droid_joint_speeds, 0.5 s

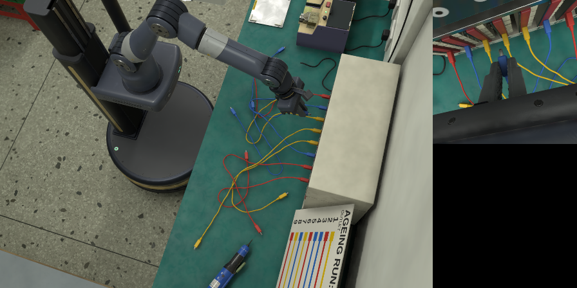R joints 6 42 63 3 48 -7, 696 -63 941, 45 -2 -89, -2 -100 1, 11. Torso joints 418. Base. Camera 754 -694 2248, -21 32 -92, 95 30 -11

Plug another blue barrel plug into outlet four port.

[0.01, 0.14, -0.48, 0.01, 0.35, -0.03, 1.00, 0.000, 0.000, 0.000, 0.000]
